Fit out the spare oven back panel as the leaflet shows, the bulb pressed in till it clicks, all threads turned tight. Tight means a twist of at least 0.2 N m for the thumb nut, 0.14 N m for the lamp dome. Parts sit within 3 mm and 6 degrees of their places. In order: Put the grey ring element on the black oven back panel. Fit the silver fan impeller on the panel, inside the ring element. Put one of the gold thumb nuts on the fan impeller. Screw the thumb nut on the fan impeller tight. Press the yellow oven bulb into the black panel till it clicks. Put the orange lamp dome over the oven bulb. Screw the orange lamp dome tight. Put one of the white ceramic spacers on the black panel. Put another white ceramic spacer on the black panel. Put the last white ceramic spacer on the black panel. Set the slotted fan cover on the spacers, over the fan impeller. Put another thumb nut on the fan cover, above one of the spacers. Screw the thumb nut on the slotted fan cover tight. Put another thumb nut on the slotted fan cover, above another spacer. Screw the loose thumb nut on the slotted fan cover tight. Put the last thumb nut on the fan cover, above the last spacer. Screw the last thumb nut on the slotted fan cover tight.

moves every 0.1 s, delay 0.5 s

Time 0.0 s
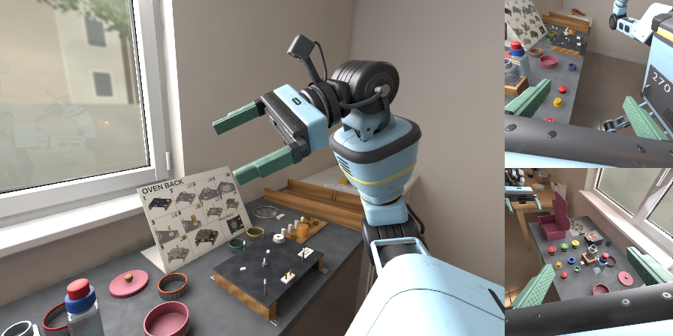C514 R489518336410540486468458585110e567567357 L414563248564532570574501432110e409595158 E435515

hold
L496494496500498500500
L489485489500496500500
L482476481500494500500
L478471476500491500500
L477468474500490500500
L476467474500491500500
L477467473500491500500
L478467473500490500500
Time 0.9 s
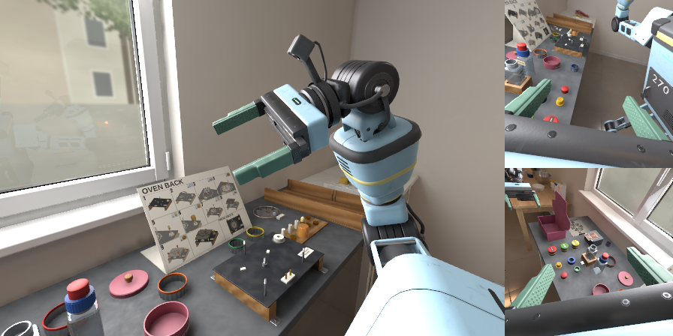C514 R489518336410540486468458585110e567567357 L411558244561532573576501435110e409593156 E435515

L482471476500492500500
L486479482500494500500
L492488490
L497495496
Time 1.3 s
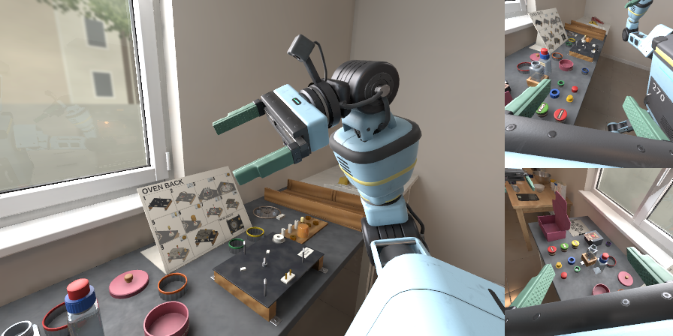C514 R489518336410540486468458585110e567567357 L400544233550532580585501447110e407584149 E435515

L499499500500499500500
hold
hold
hold
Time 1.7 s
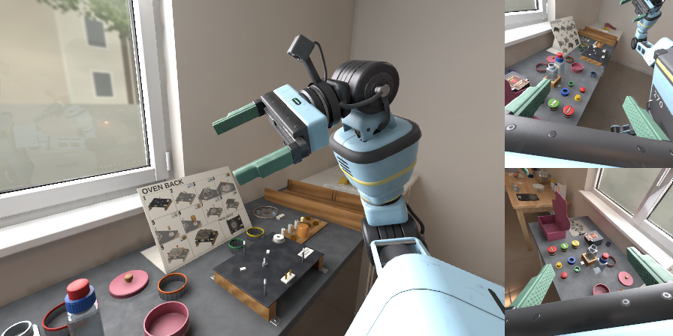C514 R489518336410540486468458585110e567567357 L393533224541532585590500457110e406576143 E435515

B500498499
B500495498
L501500501 B499492498
B499489497
B499487497
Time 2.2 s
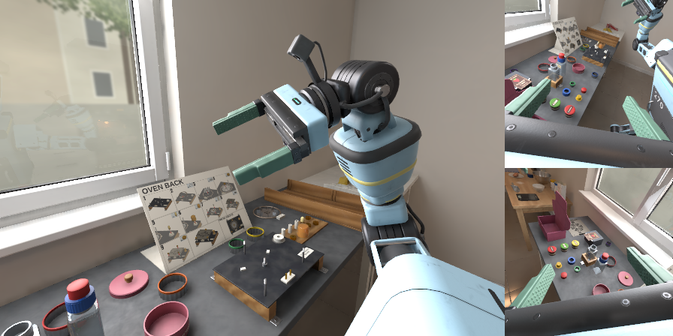C514 R489518336410540486468458585110e567567357 L393533223540532586591500458110e406575143 E435515

B499485496
B499484495
B499481494
B499479494
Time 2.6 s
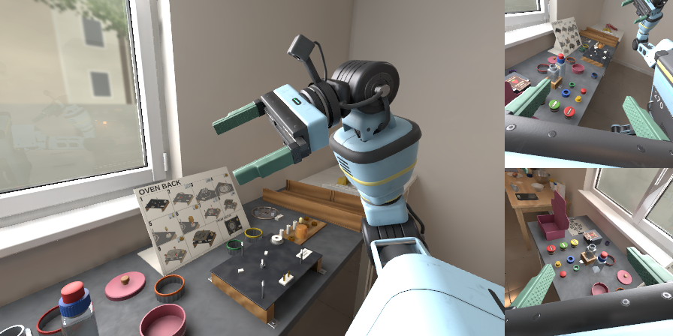C514 R489518336410541486468458585110e566567357 L393533223540532586590500457110e406575142 E435515

B498477493
B498475492
B498472492
B498471492
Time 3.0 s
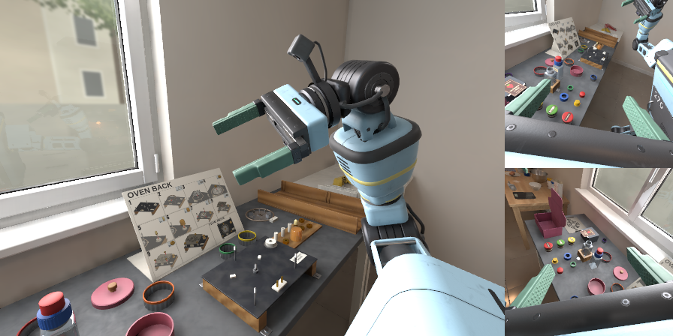C514 R489518336410540486468458585110e567567357 L393533223540532586590500457110e406575143 E435515

B498470491
B498468490
B498466490
B497465490
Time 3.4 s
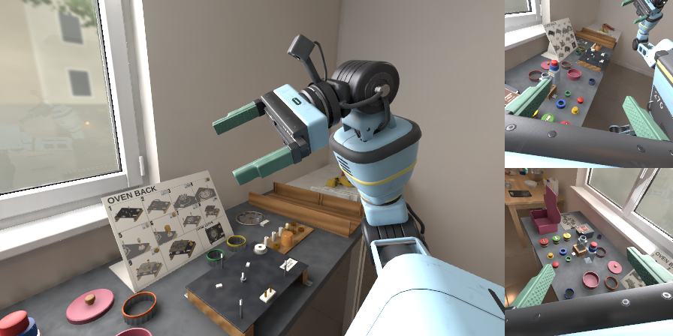C514 R489518336410540486468458585110e566567356 L393533223540532586590500457110e405575141 E435515

B497464490
B497463489
B497463489
B497462489
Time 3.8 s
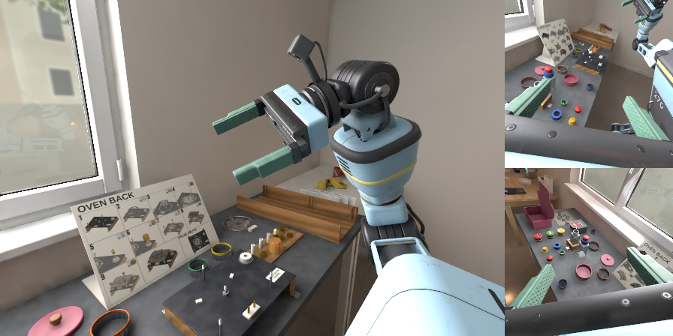C514 R489518336410541486468458585110e565567356 L393533223540532586590500457110e405575141 E435515

B497461489
B497461488
B497461488
B497460488
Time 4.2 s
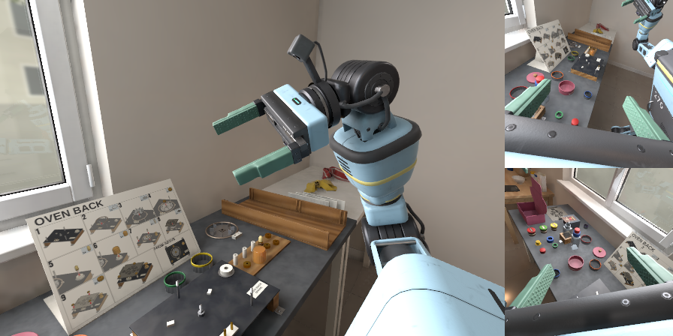C514 R489518336410540486468458585110e565567355 L393533223540532586590500457110e405575140 E435515

B498460489
B498461489
B497461489
B497462489
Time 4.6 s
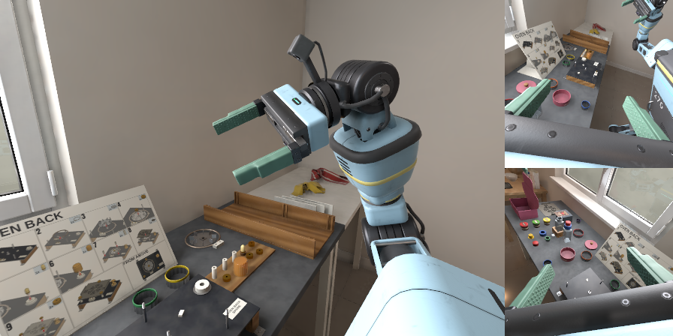C514 R489518336410540486468458585110e565567355 L393533223540532586590500457110e405575140 E435515

B497462489
B497463489
B497464489
B498466490
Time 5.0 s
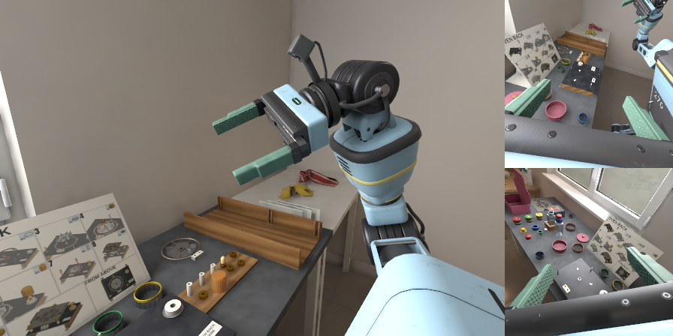C514 R489518336410540486468458585110e565566355 L393533223540532586590500457110e405575140 E435515

B498467490
B498468490
B497469491
B498471492
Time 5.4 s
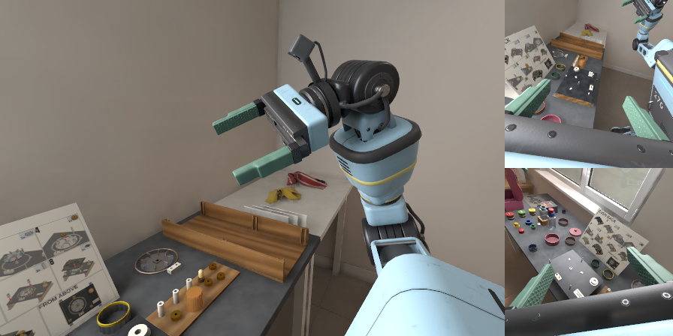C514 R489518336410540486468458585110e565567355 L393533223540532586590500457110e405575140 E435515

B498473492
B498475492
B498477493
B499479494
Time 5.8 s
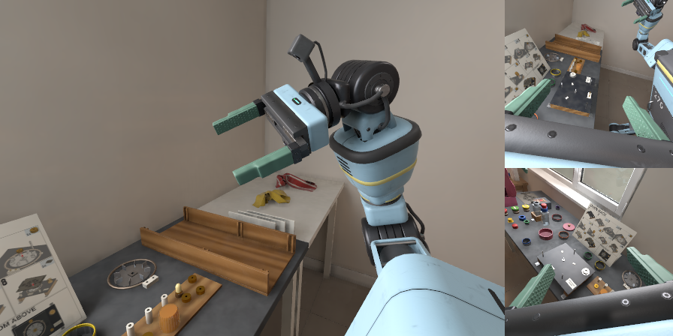C514 R489518336410540486468458585110e565567356 L393533223540532586590500457110e405575141 E435515

B499481495
B499483495
B499485496
B499488496
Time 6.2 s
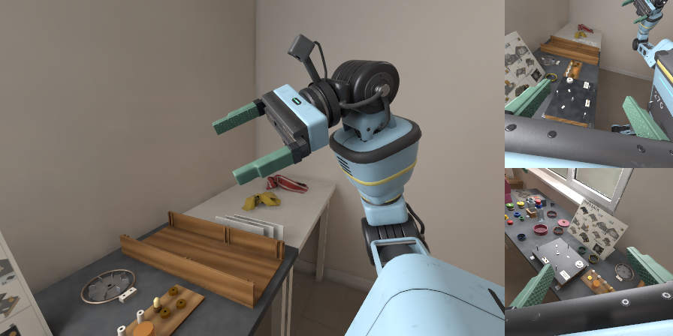C514 R489518336410540486468458585110e566567356 L393533223540532586590500457110e405575141 E435515

B499490497
B499493498
B500495499
hold
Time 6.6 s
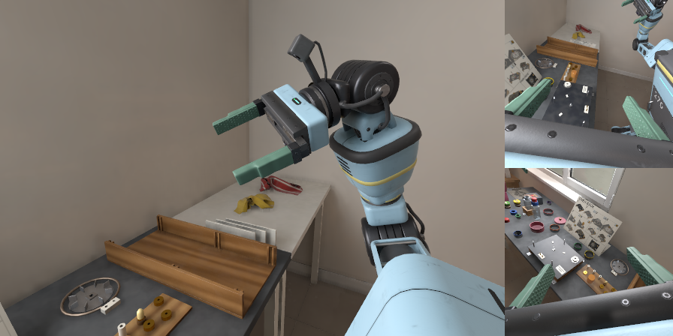C514 R489518336410540486468458585110e566567356 L393533223540532586590500457110e405575142 E435515

hold
hold
hold
hold
